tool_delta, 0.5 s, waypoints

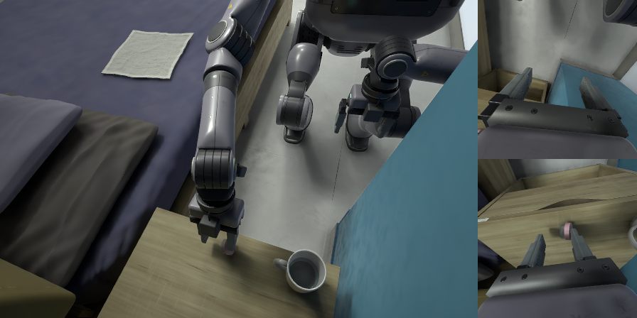R -88 558 156, -9 96 -27, 96 1 -29, 50. L 261 535 418, 0 100 0, 98 0 -21, 94. Camera 600, -7 84 54, 100 8 0

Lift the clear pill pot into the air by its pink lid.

R498503492501501497500 L500500500
